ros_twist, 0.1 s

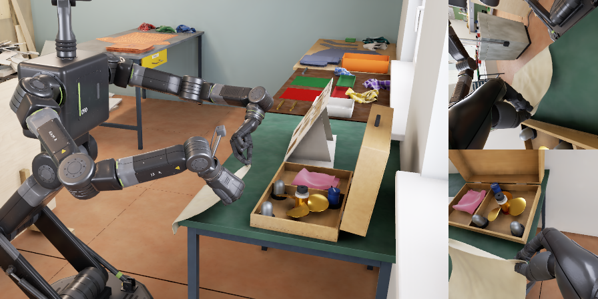R 600 -162 919, -28 66 -69, 93 0 -38, 0, tips 15 37 125, 25 47 125, 8 48 126, -10 43 56, -22 42 51. L 602 82 921, 43 -46 -78, 85 51 17, 0, tips 15 -43 125, 26 -49 125, 8 -50 126, -10 -43 56, -22 -42 51. Base. Camera 930 -1431 1556, -24 90 -36, 96 27 2

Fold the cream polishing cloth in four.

right_twist: {linear: {x: 0.024, y: 0.003, z: -0.003}, angular: {x: 0.01, y: 0.05, z: 0.01}}
right_gripper: {position: 0.000}
right_thumb: {thumb_x: 0.000, thumb_y: 0.000, thumb_z: 0.000}
right_index: {index_x: 0.000, index_y: 0.000, index_z: 0.000}
right_middle: {middle_x: 0.000, middle_y: 0.000, middle_z: 0.000}
right_ring: {ring_x: 0.000, ring_y: 0.000, ring_z: 0.000}
right_little: {little_x: 0.000, little_y: 0.000, little_z: 0.000}
left_twist: {linear: {x: 0.021, y: -0.002, z: -0.005}, angular: {x: 0.04, y: -0.06, z: 0.02}}
left_gripper: {position: 0.000}
left_thumb: {thumb_x: 0.000, thumb_y: 0.000, thumb_z: 0.000}
left_index: {index_x: 0.000, index_y: 0.000, index_z: 0.000}
left_middle: {middle_x: 0.000, middle_y: 0.000, middle_z: 0.000}
left_ring: {ring_x: 0.000, ring_y: 0.000, ring_z: 0.000}
left_little: {little_x: 0.000, little_y: 0.000, little_z: 0.000}
cmd_vel: {linear: {x: 0.000, y: 0.000}, angular: {z: 0.00}}
